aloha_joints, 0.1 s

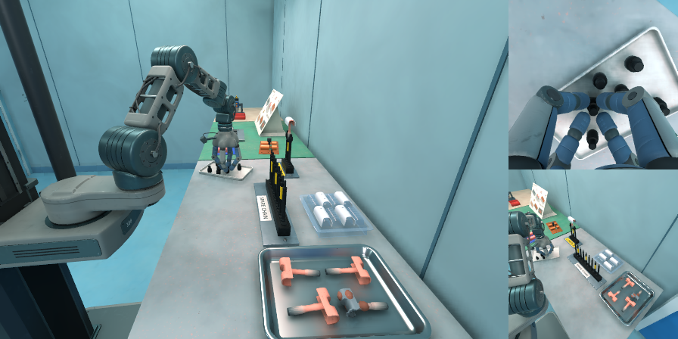R joints 4 -63 36 90 0 54 -12, 446 366 36, 0 0 -100, 31 95 0, 20, tips 0 -19 157, 19 0 158, 0 19 157, -19 0 158. Torso joints 535. Base. Camera 446 -592 435, 11 91 -40, 99 -12 0
[0.062, -1.102, 0.632, 1.566, -0.001, 0.947, -0.217, 0.12, 0.000, -0.019, 0.157, 0.019, 0.000, 0.158, 0.000, 0.019, 0.157, -0.019, 0.000, 0.158, 0.535, 0.000, 0.000, 0.000]

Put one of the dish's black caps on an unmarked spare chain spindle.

[0.062, -1.102, 0.631, 1.566, -0.001, 0.947, -0.217, 0.07, 0.000, -0.015, 0.157, 0.013, 0.000, 0.158, 0.000, 0.014, 0.157, -0.013, 0.000, 0.158, 0.535, 0.000, 0.000, 0.000]
